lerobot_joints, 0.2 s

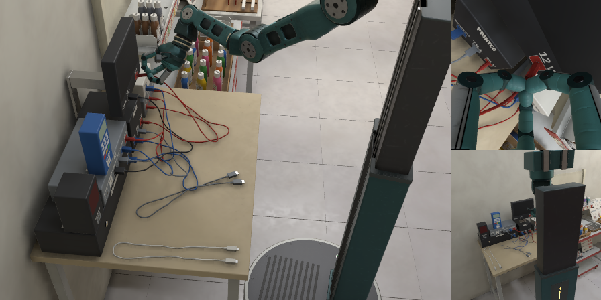R joints 28 41 51 42 -97 12, 662 -152 221, 72 14 -68, 48 -81 34, 0, tips 0 -9 137, 6 4 134, -7 4 137. Torso joints 839. Base. Camera 68 1140 1220, 18 -70 -69, -97 -26 1
{"j1.pos": 27.9, "j2.pos": 41.4, "j3.pos": 51.5, "j4.pos": 42.2, "j5.pos": -96.9, "j6.pos": 12.0, "grip.pos": 0, "thumb_x.pos": 0.0, "thumb_y.pos": -8.6, "thumb_z.pos": 136.8, "index_x.pos": 6.3, "index_y.pos": 3.7, "index_z.pos": 133.9, "middle_x.pos": -7.2, "middle_y.pos": 4.1, "middle_z.pos": 137.4, "t1.pos": 839.0, "forward.pos": 0.0, "left.pos": 0.0, "turn_left.pos": 0.0}

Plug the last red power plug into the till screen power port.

{"j1.pos": 27.5, "j2.pos": 41.2, "j3.pos": 51.4, "j4.pos": 42.4, "j5.pos": -95.8, "j6.pos": 11.4, "grip.pos": 9, "thumb_x.pos": 0.0, "thumb_y.pos": 12.2, "thumb_z.pos": 119.4, "index_x.pos": -11.5, "index_y.pos": -6.2, "index_z.pos": 115.0, "middle_x.pos": 18.2, "middle_y.pos": -10.0, "middle_z.pos": 110.7, "t1.pos": 839.0, "forward.pos": 0.2, "left.pos": 0.0, "turn_left.pos": 0.1}
